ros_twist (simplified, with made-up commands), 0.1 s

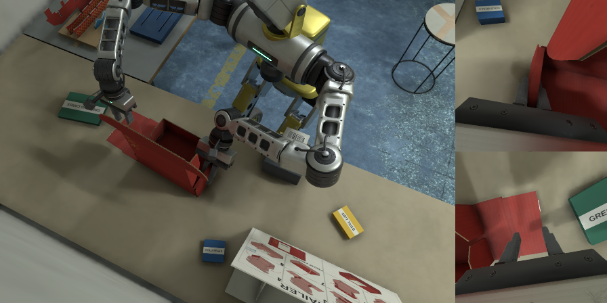R 514 -239 34, 15 12 -98, 20 -98 -9, 44. L 475 103 26, 63 13 -77, 20 -98 -1, 13. Base. Camera 696 412 990, -31 -30 -90, -68 73 -1

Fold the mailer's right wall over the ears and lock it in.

right_twist: {linear: {x: 0.002, y: -0.010, z: -0.009}, angular: {x: 0.00, y: 0.00, z: 0.00}}
right_gripper: {position: 0.044}
left_twist: {linear: {x: 0.000, y: 0.000, z: 0.000}, angular: {x: 0.00, y: 0.00, z: 0.00}}
left_gripper: {position: 0.000}
cmd_vel: {linear: {x: 0.000, y: 0.000}, angular: {z: 0.00}}
